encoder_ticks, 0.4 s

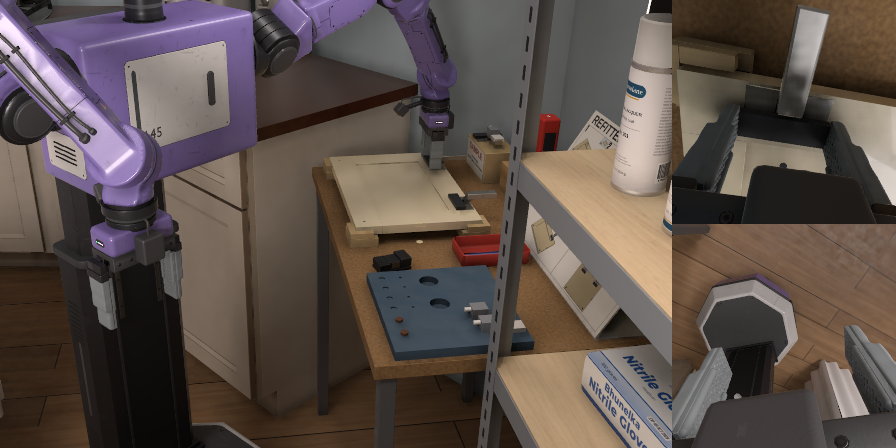R joints 166 28 5 140 118 44 -149, 341 -250 981, 0 0 -100, -1 -100 0, 94. L joints 151 63 -72 77 32 -46 -36, 106 749 839, 0 0 -100, 77 -64 0, 70. Torso joints 785. Base. Camera 1145 -757 1548, -60 67 -44, 74 67 1
3934,2370,2104,3644,3387,2552,350,94,3768,2765,1224,2919,2416,1525,1640,70,785,0,0,2048

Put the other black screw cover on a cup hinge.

3931,2367,2112,3642,3389,2554,355,94,3750,2794,1249,2894,2401,1532,1649,60,785,0,0,2048
